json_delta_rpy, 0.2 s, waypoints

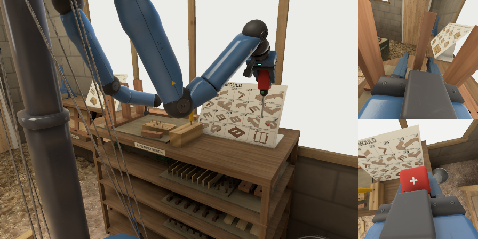R 578 -340 331, 69 15 -71, 21 -98 0, 46. L 439 498 159, -28 96 -2, 96 28 0, 50. Base. Camera -261 -782 455, 63 72 -30, 74 -67 -3

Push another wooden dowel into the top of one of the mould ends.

{"right": {"position": {"x": -0.6, "y": -0.6, "z": 1.0}, "rotation": {"roll": 0.0, "pitch": -0.1, "yaw": 0.0}, "grip": 0.39}, "left": {"position": {"x": 8.4, "y": -39.8, "z": -2.5}, "rotation": {"roll": -3.3, "pitch": -0.2, "yaw": -1.0}, "grip": 0.20}, "base": {"forward": -0.2, "left": -0.1, "turn_left": 0.0}}
